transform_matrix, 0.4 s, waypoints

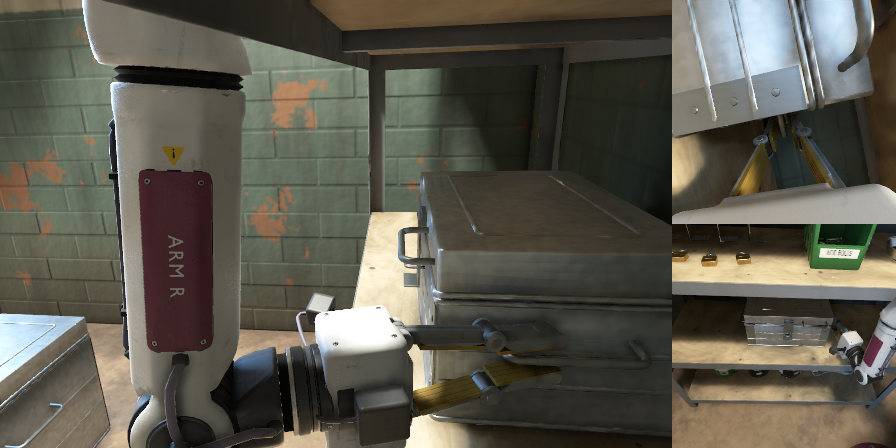R 608 257 567, 95 30 1, -1 -1 100, 21. Camera 493 -84 789, -13 94 -30, 99 13 -3
matrix: -0.302 -0.006 0.953 0.608 0.953 -0.007 0.302 0.257 0.004 1.000 0.008 0.567; gripper: 0.021

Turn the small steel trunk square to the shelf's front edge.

matrix: -0.294 0.006 0.956 0.571 0.956 -0.005 0.294 0.244 0.006 1.000 -0.005 0.566; gripper: 0.046
